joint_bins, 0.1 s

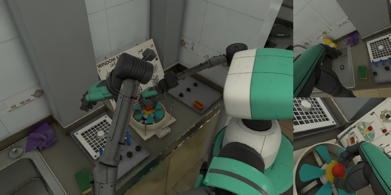R joints 89 67 -99 116 51 -51 53, 505 -218 875, 0 0 -100, 98 18 0, 34, tips 14 22 124, 24 71 125, 6 71 125, -10 40 60, -22 40 55. L joints 107 49 -50 114 81 -114 57, 424 172 1247, 0 0 -100, -100 0 0, 96, tips 15 12 123, 21 -106 124, 4 -106 125, -13 -107 122, -28 -104 102. Torso joints 252. Base. Camera 110 507 1719, 36 -64 -69, -87 -49 1

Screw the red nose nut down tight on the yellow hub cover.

129 129 128 119 164 139 72 92 128 128 128 128 128 128 128 128 128 128 128 129 128 128 129 128 128 128 128 128 128 128 255 128 128 128 128 128 128 128 128 128 128 128 128 128 128 128 128 128 128 128
